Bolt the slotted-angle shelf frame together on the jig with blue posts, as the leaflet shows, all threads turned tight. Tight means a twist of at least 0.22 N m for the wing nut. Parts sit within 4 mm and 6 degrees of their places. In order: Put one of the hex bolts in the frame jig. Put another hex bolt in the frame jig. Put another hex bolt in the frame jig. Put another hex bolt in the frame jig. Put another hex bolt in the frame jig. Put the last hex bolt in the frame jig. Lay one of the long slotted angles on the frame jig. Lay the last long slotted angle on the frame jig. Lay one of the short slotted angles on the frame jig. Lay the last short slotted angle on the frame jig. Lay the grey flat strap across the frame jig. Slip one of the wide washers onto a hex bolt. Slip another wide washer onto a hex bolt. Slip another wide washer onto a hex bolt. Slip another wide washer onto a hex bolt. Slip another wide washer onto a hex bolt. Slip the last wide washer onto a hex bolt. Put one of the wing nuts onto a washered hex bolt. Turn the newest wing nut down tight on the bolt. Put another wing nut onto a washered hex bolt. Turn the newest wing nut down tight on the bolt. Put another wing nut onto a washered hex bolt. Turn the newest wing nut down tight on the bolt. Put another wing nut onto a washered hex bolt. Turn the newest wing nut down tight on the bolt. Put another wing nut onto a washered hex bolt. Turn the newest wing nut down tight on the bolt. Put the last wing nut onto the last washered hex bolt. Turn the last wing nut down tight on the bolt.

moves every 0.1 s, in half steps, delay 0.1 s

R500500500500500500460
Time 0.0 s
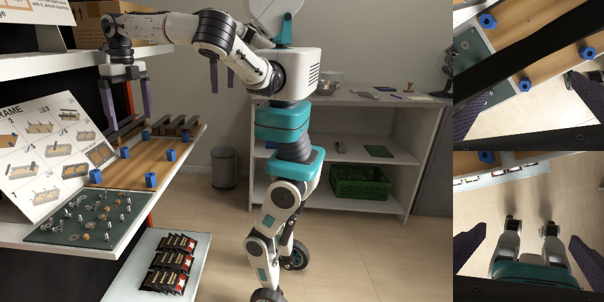C524 R496554537500600500547500588128e525498606 L428560442500600500547500588128e494499407

R504500511502502501460 L500500491501498503500
R508502529503504504460 L503502477502496505500
R517504555504506506500 L505506453503494508500e536518473
R526506584507510508460 L509508433505492512500e556514467
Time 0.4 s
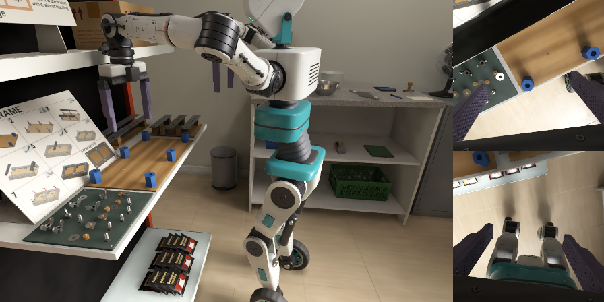C524 R497554541498600501549500587096e526498608 L428561438497600501545501589128e496501405

R531508600509514509470 L522506428506490514500e577508466
R532508603511514510500 L541506440505488516500
R533506605511512510500 L562506455505490513500
R533506605511512510500 L579506470504492511500
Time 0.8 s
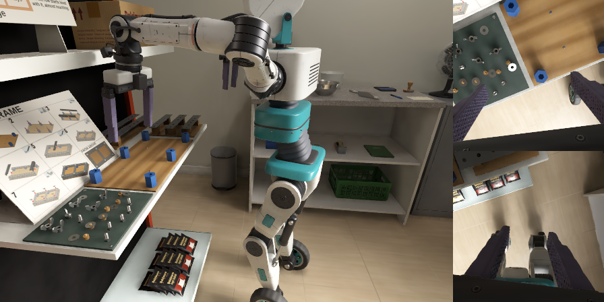C524 R504556563491599508557499582058e538499624 L434562424486599505538501592128e512503398

R533508605511514510500e581512562 L588506481503492508500
R534508604511514510500e586514556 L590506484503492508500
R532506603511514510500e589524550 L574506485504494506500e595528498
R533506605511514510500e592532545 L552504490503496504500e559546493
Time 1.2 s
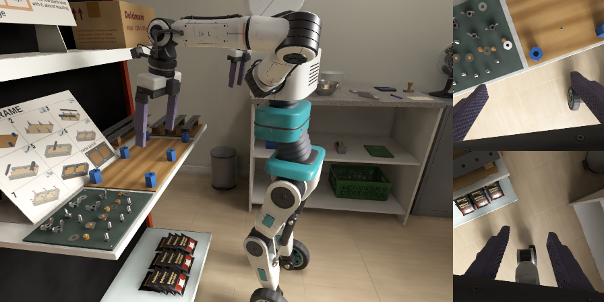C524 R511557586484597516565498576058e556503638 L453564420478597507533501594128e538501396

R531506604511514510500e594534540 L525502494502498501500e525534494
R531508604511514510500e596538532 L510500498e506512496
R531508604511512510500e598542524
R533506605511512510500e598544513
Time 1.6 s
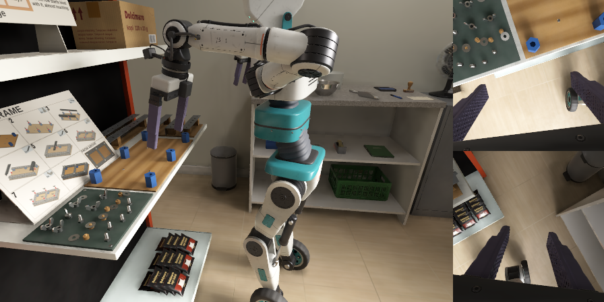C524 R518559609478594525573499569058e578511647 L458564419476597508532500595128e547509395

R534506604511514510500
R532506603511514510500
R526504587510512507500
R519502561506508505500
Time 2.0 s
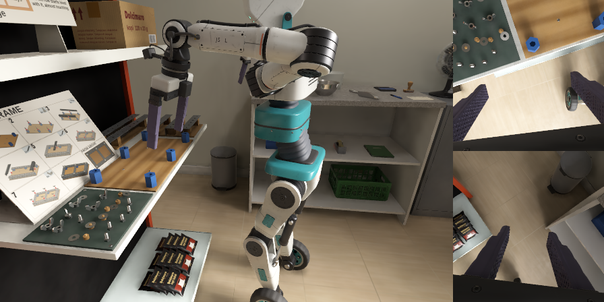C524 R525560631474591534579500561058e600521648 L458564419476597508532500595128e546508395

R510502534505504504500
R505500513
hold
hold
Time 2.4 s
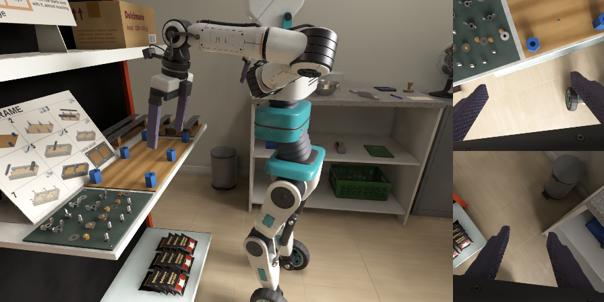C524 R528561637473589537581500559058e608526647 L458564419476597508532500595128e546508395

hold
hold
B499500501
B495500509
B487500522
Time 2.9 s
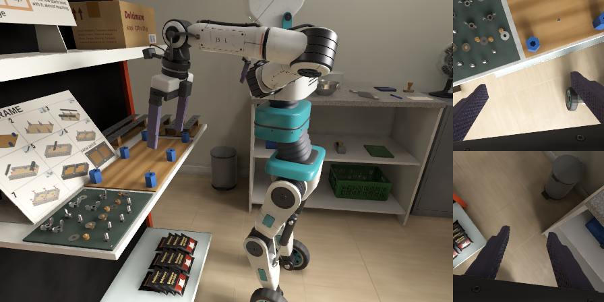C524 R527561637473589537581500559058e608525647 L459564418477597508531500595128e546508395

R501500498 L502500496500498500500 B478499537
R502498496 L504500495 B470499550
R501498498 B464498561
B460498568
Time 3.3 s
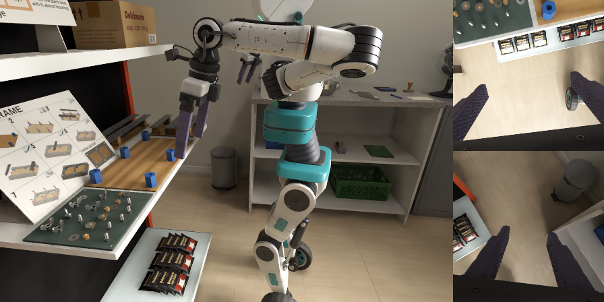C524 R522561627469589533573500569058e601525647 L481564401476597504519500598128e566508390

R500500500 L503500499 B458497571
B459497571
R500500500 B460497569
B464498563
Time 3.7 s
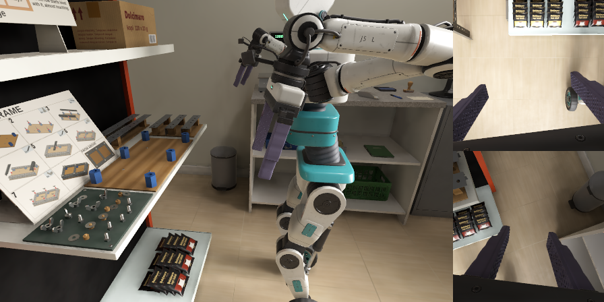C524 R515561607462589526556500583058e589525644 L524564378475597499497500600128e610508386

B469498553
L497500501 B476499541
R499502502 B484499527
R499502502 L495500502 B493500513
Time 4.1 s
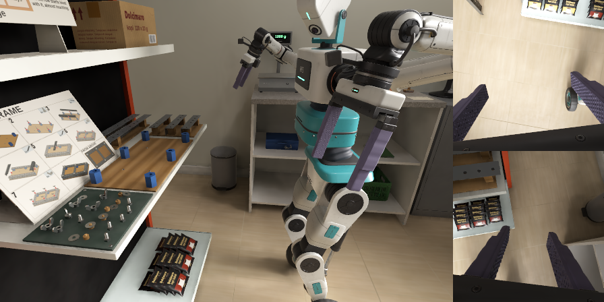C524 R514561593459589520543500590058e580525640 L557564367475597496482500598128e643508389

R498502504 B500500508
B504500517
R498500499 B506500532
B507501546
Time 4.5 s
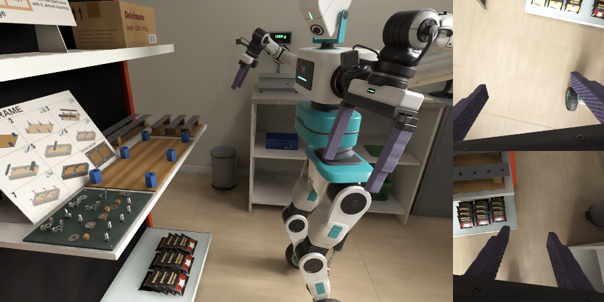C524 R509561589458589518539500592058e576525639 L562564366476597494478500597128e649508390

L503500499 B509501557
R499500497 L503500499 B510501566
B510500571
B511500572
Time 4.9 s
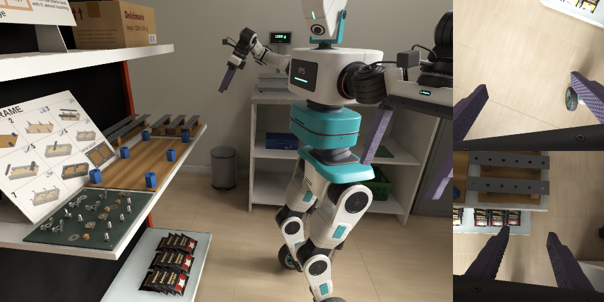C524 R492561569456589510522500598058e550525631 L584564359477597490460500592128e664508398

B511501570
B510501565
B508501557
R502500501500500500500 B507500546
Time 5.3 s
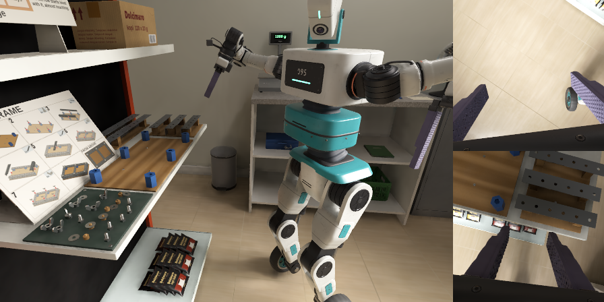C524 R476561542455589501501500600058e519525615 L610564356480597486442500582128e680508412

R501500503 L500500500 B505500533
L498500499 B503500518
L498500499 B504500506
R501498503 B514500500
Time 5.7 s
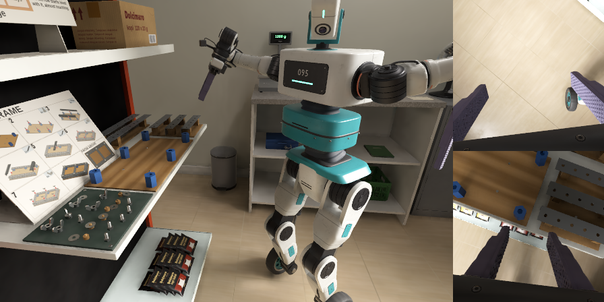C524 R472561531455589497493500600058e506525604 L621564357481597484436500576128e687508419

R499500502 B529500499
B543500500
L493502496 B552500500
B555500500
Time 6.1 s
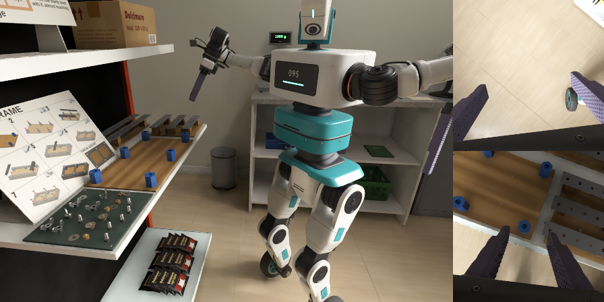C524 R460561525455589497493500600058e496525599 L609564350481597484436500577128e678508414

B552500500
B543500501
B530500501
B514500500
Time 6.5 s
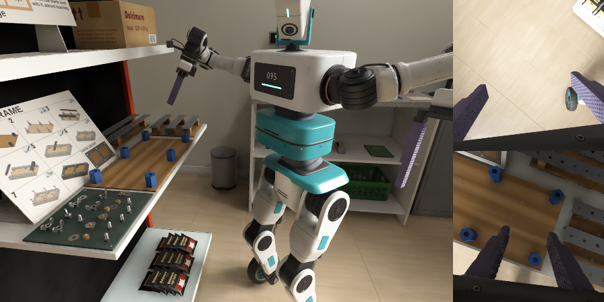C524 R441561514455589497493500600058e477525588 L590564339482597484436500577128e658508402

B502500496
B499500489
B502500479
B505500469
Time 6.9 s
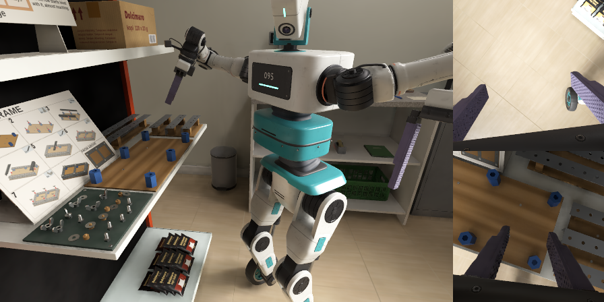C524 R441560516455589498495500600058e475525587 L586564338481597484437500578128e654508399

L496500500500502500500 B507500461
R501500503500502500500 B508500453
L500500500 B509500445
L498500499 B510499438
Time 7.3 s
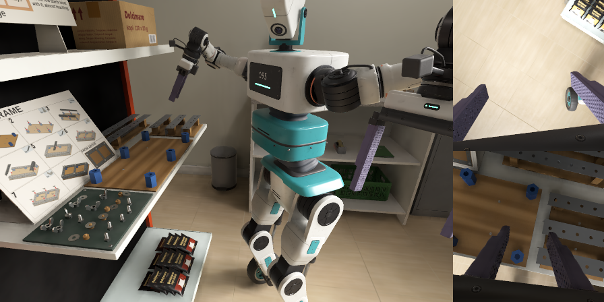C524 R443561530455589504509500600058e485525596 L564564335479597487448500586128e642508389

B511499433
L497500501 B511499428
B512499424
R502500501 B512499421
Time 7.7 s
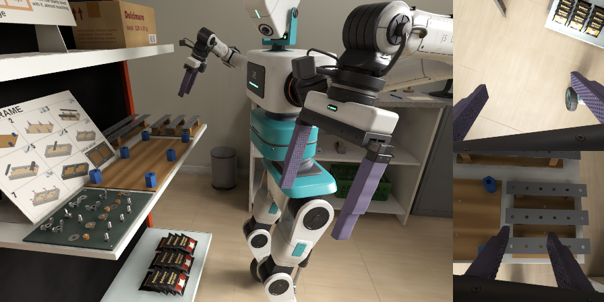C524 R451561553457589513529500596058e506525608 L528564337477597492468500595128e617508374

B512499420
B512499420
B512499420
B512499422
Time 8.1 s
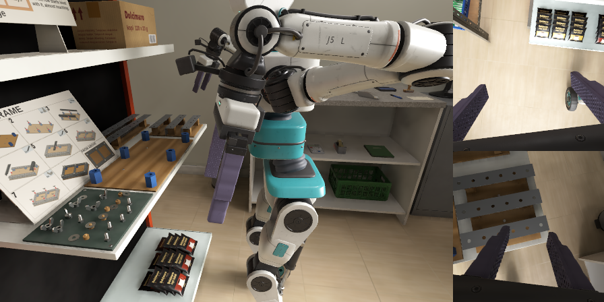C524 R467561577461589523551500586058e533525617 L489564349476597498491500600128e584508363

B512500425
B511500429
B510499434
R500500500 B509499440
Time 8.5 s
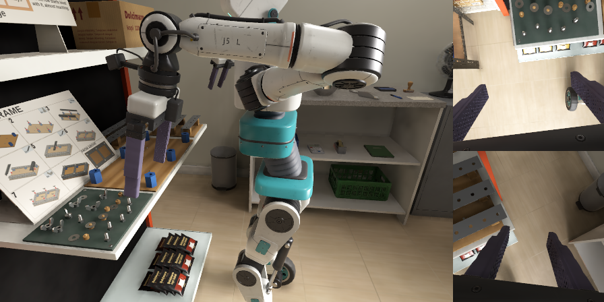C524 R486561595467589531569500572058e560525619 L457564367476597504514500599128e551508360

B509500447
L501500498 B507500454
R498500499 B506500463
B504500472
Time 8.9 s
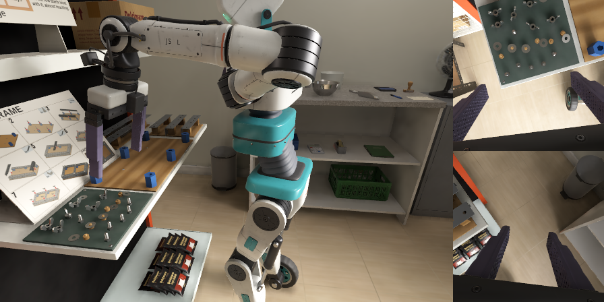C524 R501561604473589536580500560058e579525617 L437564384477597507529500596128e527508362

L503498499 B503500481
R498500499 B502500490
L501500498
R498500499
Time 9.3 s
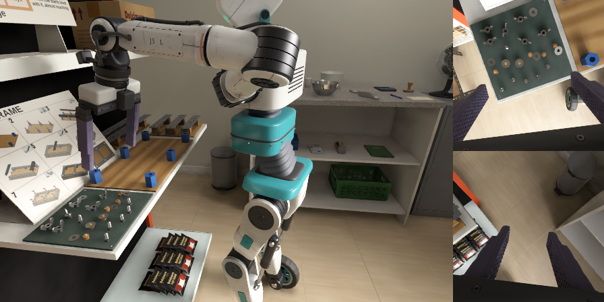C524 R506561607474589537583500556058e586525615 L431564390477597508534500594128e519508364

hold
hold
hold
R500502500 L500502500
R500512500e500512500 L500512500e500512500
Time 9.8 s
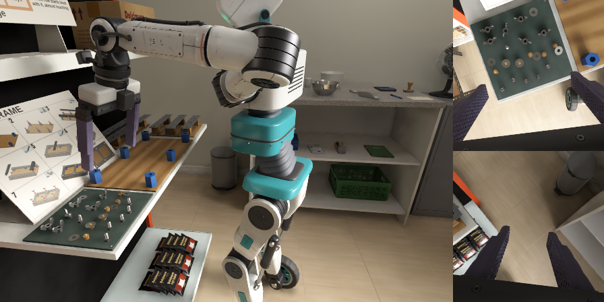C524 R506561607475589537583500556058e586525615 L432564390477597508534500594128e519508364

R500528500e500528500 L500526500e500528500
R500542500e500540500 L500542500e500540500
R500550500e503544499 L500550500e500544500
R500550500e503546499 L500552500e500544500
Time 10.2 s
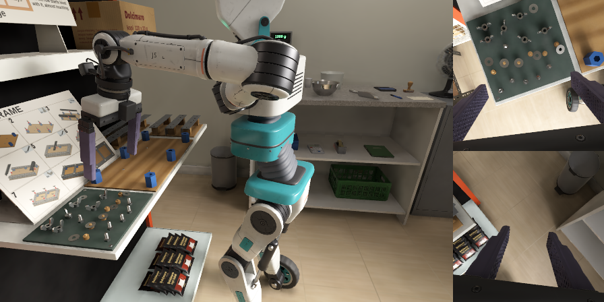C524 R506568607475589537583500556058e586530615 L432571390477597508534500594128e519514364

R500544500e500544500 L500546500e500542500
R500538500e500540500 L500538500e500540500
R500526500e497536501 L500526500e497538501
hold
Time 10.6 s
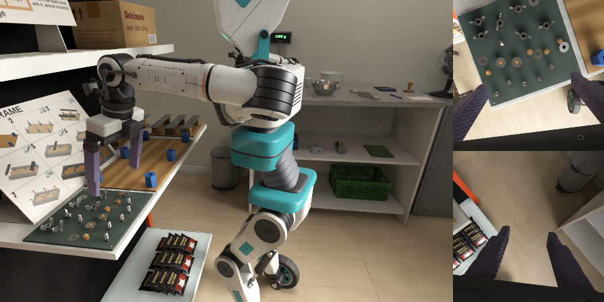C524 R506577607475589537583500556058e586540615 L432581390477597508534500594128e519523364

hold
hold
hold
hold
L501510498499500497500
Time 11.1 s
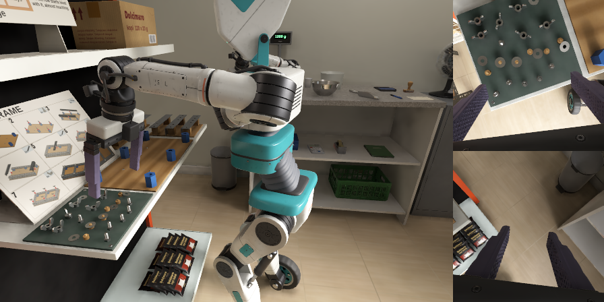C524 R506578607474589537583500556058e586542615 L432581390477597508534500594128e519526364

L502524496497500492460
L502546492495500484460
L502566487493500479460
L502572487491500478460
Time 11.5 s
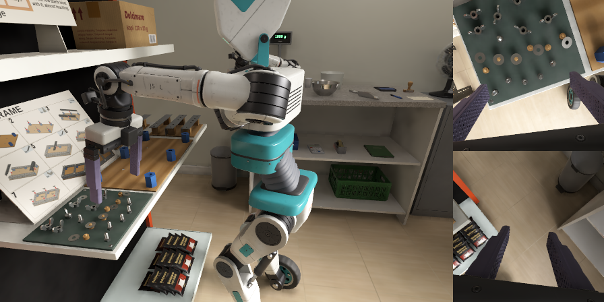C524 R506578607474589537583500556058e586542615 L432586389483598506534500594114e515525364

L502568487493500479460
L503552490495500484460
L503532495495500491471
L502514496
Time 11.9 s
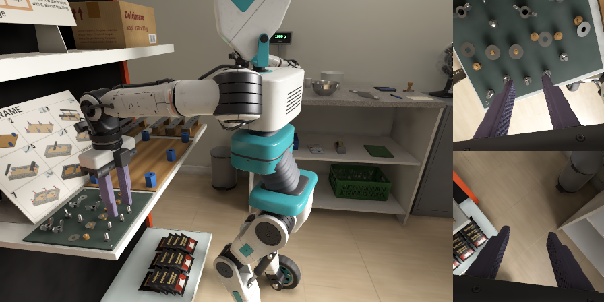C524 R506578607474589537583500556058e586542615 L432601386499600501534499594034e505524363

hold
L500500500
hold
hold
L500504500
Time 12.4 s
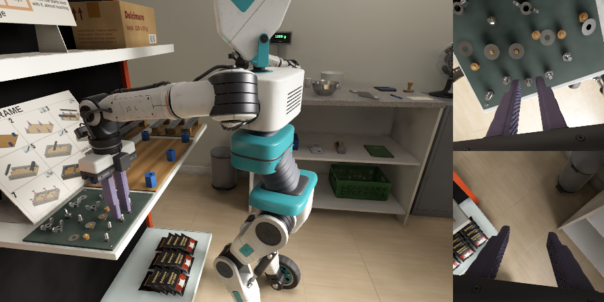C524 R506578607475589537583500556058e586542615 L432602386500600500534500594024e504524363

L497510501
L497518501
L497520501
L498516499
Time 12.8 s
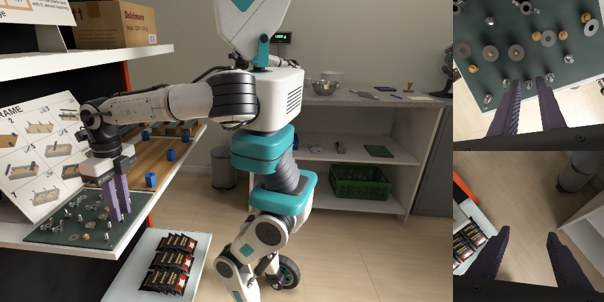C524 R506578607474589537583500556058e586542615 L432605386500600500534500594024e503524363

L500510500
hold
hold
L500500500500500500476
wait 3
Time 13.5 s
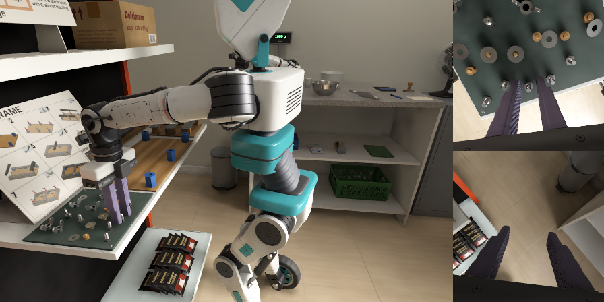C524 R506578607474589537583500556058e586542615 L432607386500600500534500594024e502525363

hold
hold
L500496500
L500476500
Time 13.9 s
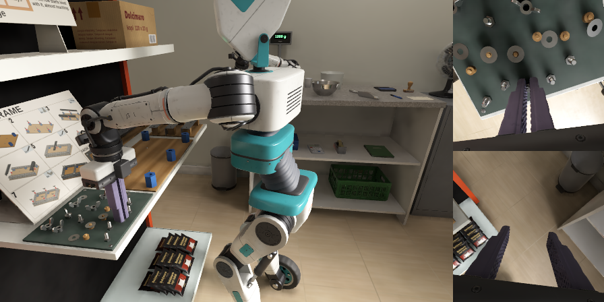C524 R506578607474589537583500556058e586542615 L432607386500600500534500594006e502525363

L499458502
L498468517
L492488539
L487500567
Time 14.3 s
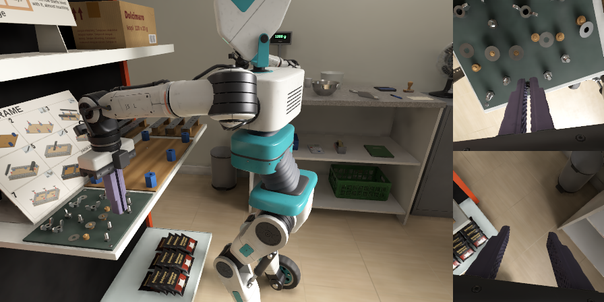C524 R506578607474589537583500556058e586542615 L432601387499600500534500594006e503524363

L484502590
L481500602501502498500
L480500604
L480502604e406554510
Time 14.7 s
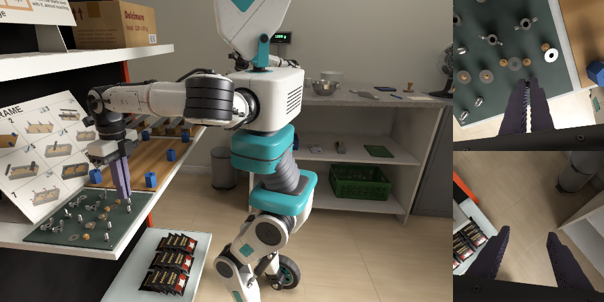C524 R506578607474589537583500556058e586542615 L428600405500600500534500594006e490526364

L482500605e398576517
L482500605
L481502602
L480502604
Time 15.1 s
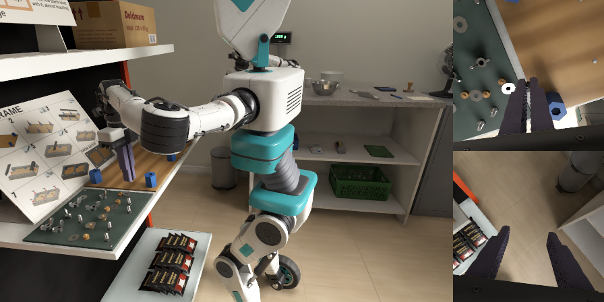C524 R506578607474589538583500556058e586542615 L424600428500600500535500594006e468542368

L479500606500502500500e395596591
L481500607e411552594
L481500607e426518591
L482500605e438498585
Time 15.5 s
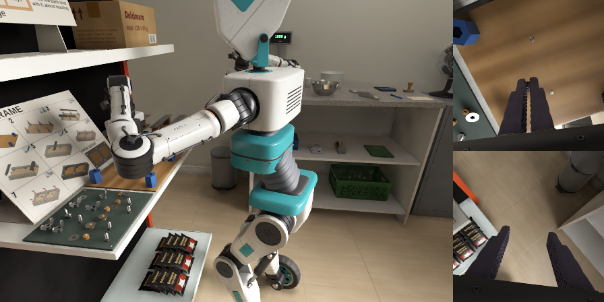C524 R506578607475589538583500556058e586542615 L420601451500600500535500594006e445562387

L482500605e447480581
L482498605502502501500e454468580
L482494605e461458579
L480492604e467456584
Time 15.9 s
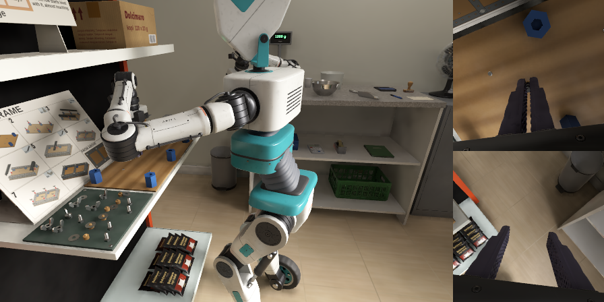C524 R506578607475589538583500556058e586542615 L416600474501600499536501593006e433559406

L480492604e474454585
Re503500499 L482492605e481464589
L482492605e488482592
L480492604e494488602
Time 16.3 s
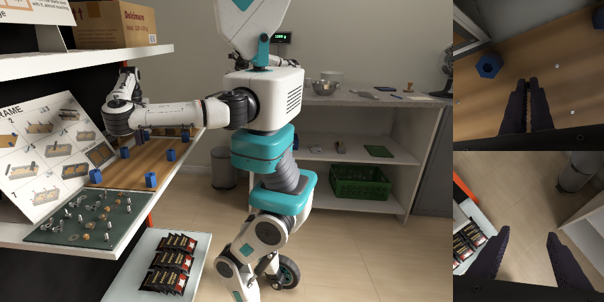C524 R506578607475589538583500556058e586542615 L412598496500600499536501593006e427549426

L480492604502502501500e502486599
L482492605
L483492598
L487498576
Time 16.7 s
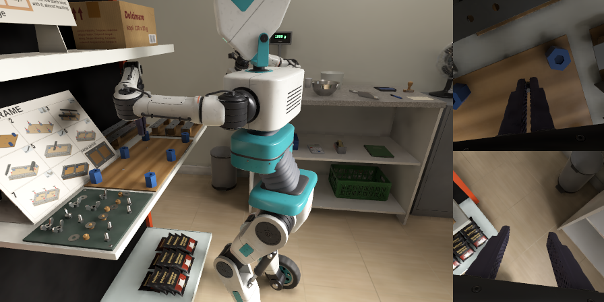C524 R506578607474589538583500556058e586541615 L408596519500600499536501593006e427546449

L490498551
L495500524
hold
hold
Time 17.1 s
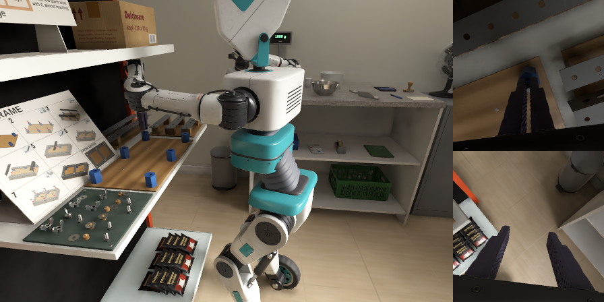C524 R506578607475589537583500556058e586542615 L406595531500600499536501593006e431544462

hold
L500504500
L500508500
L500512500
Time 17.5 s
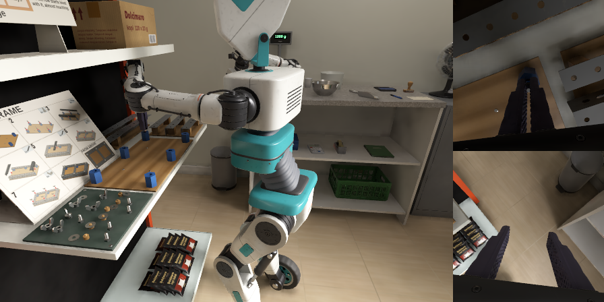C524 R506578607474589537583500556058e586542615 L406596531500600500537500593006e430544462

L500514500
L500510500
L501510498
hold
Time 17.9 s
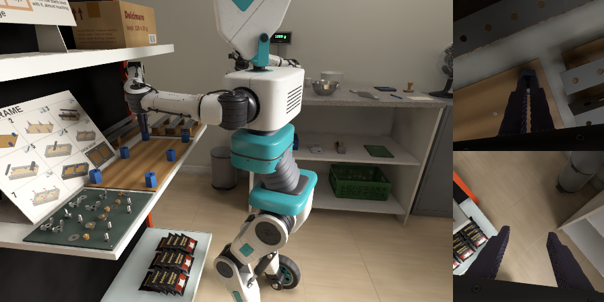C524 R506578607474589537583500556058e586542615 L405598531500600500536500593006e430546461

hold
L503502499500502500518
hold
hold
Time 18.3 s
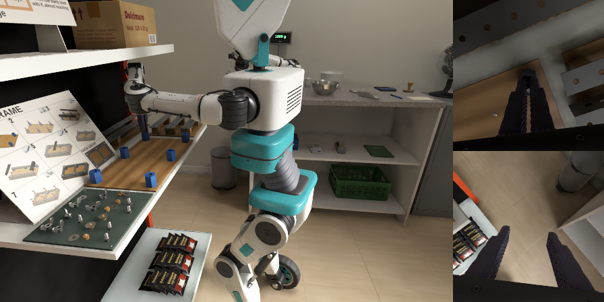C524 R506578607475589537583500556058e586542615 L405599531499600500537500593006e430546461

hold
hold
hold
L499500497
L498482499
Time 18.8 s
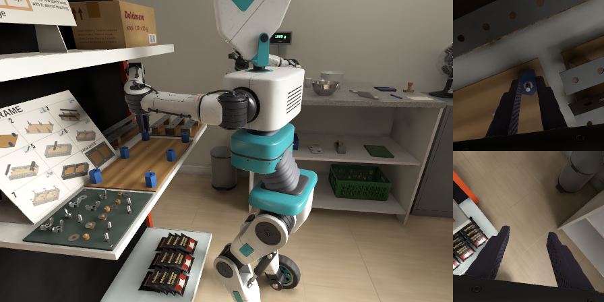C524 R506578607474589537583500556058e586542615 L406599531500600500537500593024e430546461

L499466497
L501472485
L498490463
L496502436
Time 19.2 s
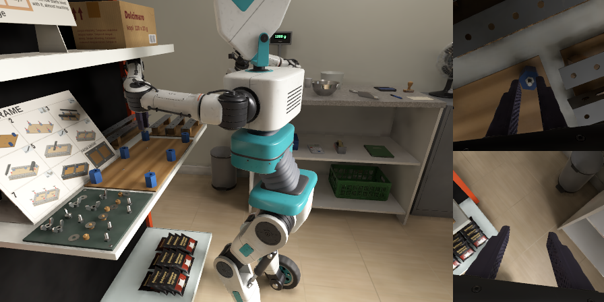C524 R506578607474589537583500556058e586542615 L406594529499600500537500593024e430544460

L497504411e481508412
L499506402e486506397
L501506398
L504506397
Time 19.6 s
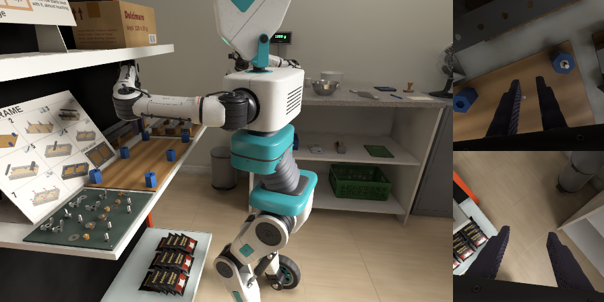C524 R506578607474589537582500557058e586542615 L405595512499600500537500593024e426546442

L506508396
L508506397
L510506398
L514508400
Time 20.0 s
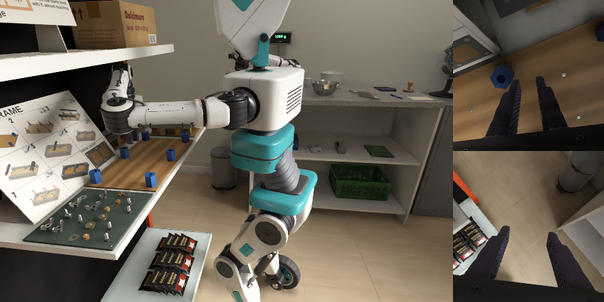C524 R506578607474589537583500556058e586542615 L406596489499600501537500593024e428549420

L515508401
L518506400
L520506401
L522506401
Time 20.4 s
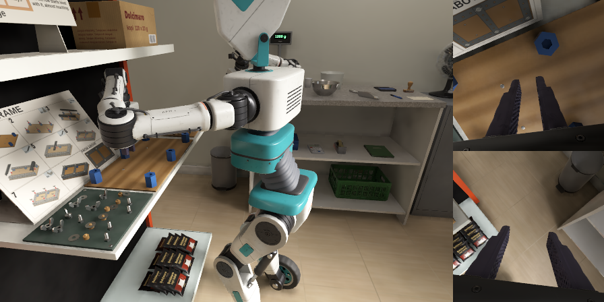C524 R506578607474589537583500556058e586542615 L409598467499600501537500593024e435550399

L524508402
L526508401
L529506401
L531506401
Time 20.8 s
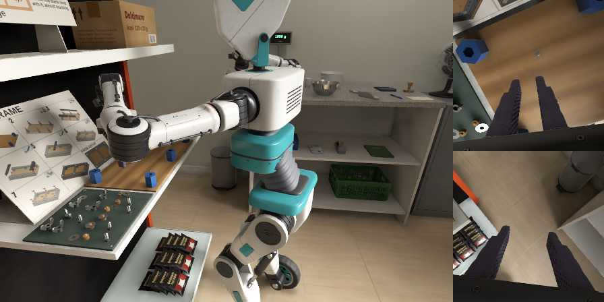C524 R506578607474589537583500556058e586542615 L414599446499600500537500593024e449550381

L533506405
L536506404e586494447
L538506405e592500454
L539508408
